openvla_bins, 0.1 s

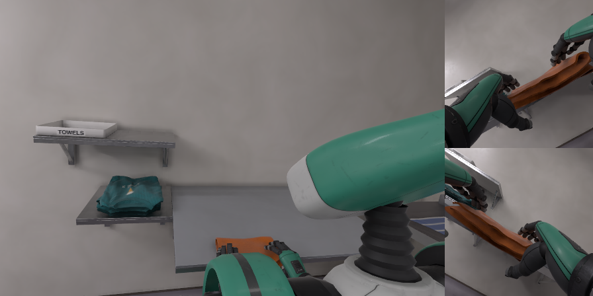R 171 402 850, -42 39 82, -12 -92 37, 85, tips 15 -3 124, 21 96 126, 4 97 125, -13 97 121, -27 94 107. L 33 396 813, -2 39 92, -1 92 -39, 85, tips 15 3 124, 21 -97 125, 4 -97 125, -12 -97 122, -27 -96 106. Base. Camera 1354, 9 -98 -19

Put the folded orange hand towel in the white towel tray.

127 127 133 133 128 130 220 128 128 128 128 128 128 128 127 128 128 127 128 128 128 128 128 127 132 132 128 129 219 128 128 128 129 129 128 128 129 128 128 128 128 128 128 128 128 128 128
